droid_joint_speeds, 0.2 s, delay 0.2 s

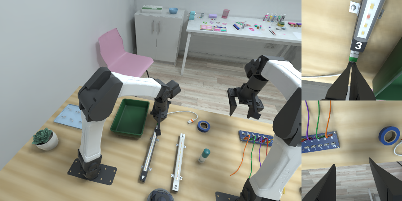R joints 1 22 77 78 89 -3, 398 -297 122, 4 1 -100, -5 100 1, 75. L joints 39 21 101 45 100 35, 354 68 23, 28 0 -96, 5 100 2, 5. Camera -82 17 646, 67 15 -73, 21 -98 0

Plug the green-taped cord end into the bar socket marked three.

[0.00, 0.00, 0.00, 0.00, 0.00, 0.00, 0.00, 0.01, 0.00, 0.01, 0.03, -0.02, 0.00, 1.00]
